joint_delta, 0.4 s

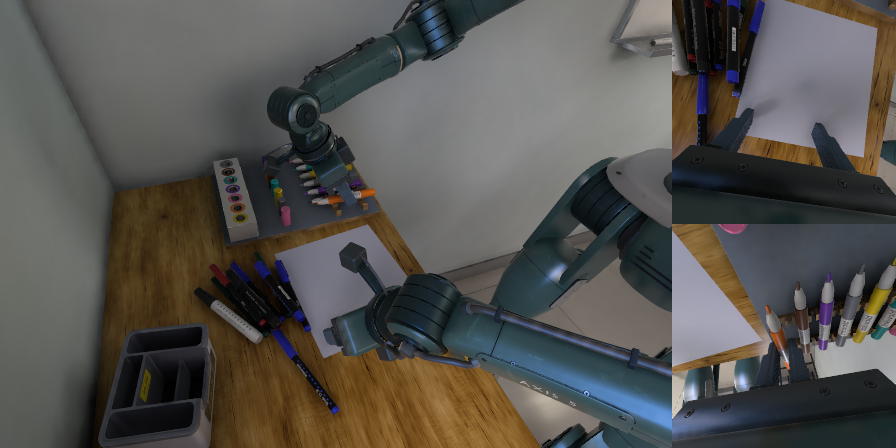R joints 19 49 -32 83 63 -105 23, 327 -381 48, -46 6 -89, -13 -99 0, 13. L joints 52 -2 -90 57 75 -45 -37, 429 -151 16, -1 -51 -86, -100 2 0, 80. Torso joints 466. Base. Camera 603 86 501, -34 -63 -70, -89 45 4

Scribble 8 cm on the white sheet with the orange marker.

R428549582541724573662487 L497497497492497502499500 T498 B500500500
